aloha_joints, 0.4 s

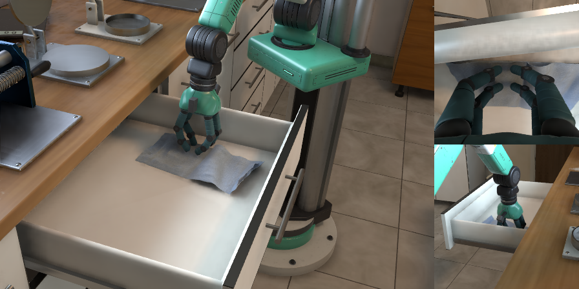R joints -24 44 94 2 34 -98, 569 236 752, 12 7 -99, -51 86 0, 13, tips 18 -15 146, 18 14 147, -18 14 146, -18 -15 146. Torso joints 656. Camera 1143 1090 1433, -50 -67 -55, -82 57 5
[-0.427, 0.767, 1.642, 0.029, 0.594, -1.706, 0.10, 0.018, -0.015, 0.146, 0.018, 0.014, 0.147, -0.018, 0.014, 0.146, -0.018, -0.015, 0.146, 0.656]

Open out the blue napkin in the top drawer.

[-0.427, 0.768, 1.642, 0.028, 0.594, -1.705, 0.02, 0.018, -0.010, 0.146, 0.018, 0.009, 0.147, -0.018, 0.010, 0.146, -0.018, -0.010, 0.146, 0.656]
